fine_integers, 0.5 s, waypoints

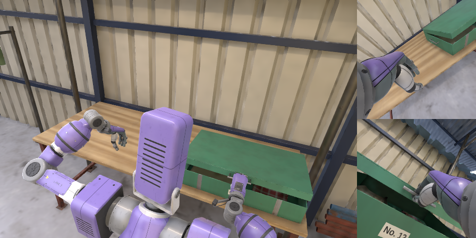R 582 -196 170, 83 4 -56, 56 2 83, 0, tips 15 44 122, 21 50 125, 5 43 122, -12 46 120. L 431 387 263, -1 -10 -99, -99 10 0, 27, tips 15 -26 124, 21 -68 125, 4 -68 125, -13 -69 122. Base. Camera -295 -256 947, 80 36 -48, 43 -90 4
58232,-19555,17034,16037,16724,8919,0,1493,4396,12214,2127,4963,12532,468,4260,12173,-1159,4564,12004,43120,38665,26267,20504,-22753,1073,2716,1465,-2569,12442,2097,-6757,12528,421,-6812,12529,-1278,-6866,12173,0,0,0

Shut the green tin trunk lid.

57732,-19520,16304,16062,16731,8845,0,2094,7786,10111,1824,2440,11124,524,3607,11769,-1116,4276,11862,42964,38713,26306,20509,-22759,1089,2756,1442,-2502,12460,2050,-6792,12575,424,-6861,12570,-1224,-6792,12207,-15,11,1
